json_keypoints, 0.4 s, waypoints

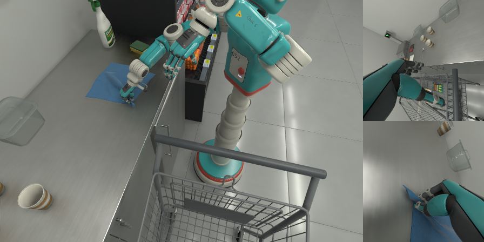R 497 -185 10, 0 0 -100, 100 0 0, 0, tips 9 22 83, 13 30 82, 2 29 83, -8 28 80, -18 30 72. L 400 109 364, 0 0 -100, -100 0 0, 63, tips 10 8 81, 14 -69 82, 3 -70 83, -8 -70 80, -19 -69 68. Camera 592 441 675, -29 -51 -81, -86 51 -1
{"right": {"points": [497.8, -184.5, 130.0, 487.4, -184.6, 10.0, 507.4, -184.6, 9.9], "thumb": [9.0, 21.7, 82.7], "index": [13.4, 29.9, 81.7], "middle": [2.4, 29.2, 82.7], "ring": [-8.5, 28.1, 80.2], "little": [-17.6, 30.1, 71.8]}, "left": {"points": [400.5, 109.6, 483.9, 358.5, 109.3, 364.0, 441.9, 109.5, 363.8], "thumb": [9.9, 7.6, 81.3], "index": [13.9, -69.4, 82.1], "middle": [2.6, -69.7, 82.7], "ring": [-8.3, -70.2, 80.2], "little": [-18.6, -68.6, 67.6]}}

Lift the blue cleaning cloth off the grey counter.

{"right": {"points": [496.9, -183.0, 169.0, 486.5, -181.4, 49.1, 506.5, -181.1, 49.0], "thumb": [17.0, 60.9, 54.3], "index": [11.3, 10.7, 69.0], "middle": [4.5, 17.3, 74.8], "ring": [-8.3, 28.1, 79.8], "little": [-17.3, 30.5, 72.6]}, "left": {"points": [394.3, 128.2, 478.7, 355.1, 106.7, 359.8, 438.5, 109.5, 361.0]}}
